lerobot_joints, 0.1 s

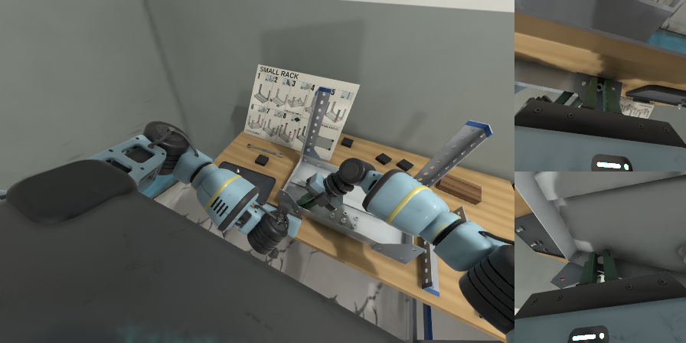R joints 84 7 -88 58 104 -64 -141, 497 66 25, -23 51 -83, -1 -85 -52, 12. L joints 87 28 -115 117 8 -82 111, 457 99 22, 75 -2 -66, 1 100 -1, 12. Torso joints 478. Base. Head 28 49. Camera 132 37 576, 58 31 -75, 47 -88 0
{"right_j1.pos": 84.3, "right_j2.pos": 6.7, "right_j3.pos": -88.2, "right_j4.pos": 58.2, "right_j5.pos": 104.4, "right_j6.pos": -64.2, "right_j7.pos": -141.4, "right_grip.pos": 11, "left_j1.pos": 86.7, "left_j2.pos": 28.1, "left_j3.pos": -114.9, "left_j4.pos": 116.6, "left_j5.pos": 8.0, "left_j6.pos": -82.0, "left_j7.pos": 111.0, "left_grip.pos": 11, "t1.pos": 477.5, "forward.pos": 0.0, "left.pos": 0.0, "turn_left.pos": 0.0, "pan.pos": 28.3, "tilt.pos": 48.7}

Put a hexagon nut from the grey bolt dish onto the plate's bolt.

{"right_j1.pos": 84.2, "right_j2.pos": 6.9, "right_j3.pos": -88.2, "right_j4.pos": 58.8, "right_j5.pos": 104.5, "right_j6.pos": -64.3, "right_j7.pos": -141.1, "right_grip.pos": 0, "left_j1.pos": 86.7, "left_j2.pos": 28.0, "left_j3.pos": -114.8, "left_j4.pos": 116.1, "left_j5.pos": 8.0, "left_j6.pos": -81.7, "left_j7.pos": 111.0, "left_grip.pos": 0, "t1.pos": 477.5, "forward.pos": 0.1, "left.pos": 0.1, "turn_left.pos": 0.0, "pan.pos": 28.3, "tilt.pos": 48.7}
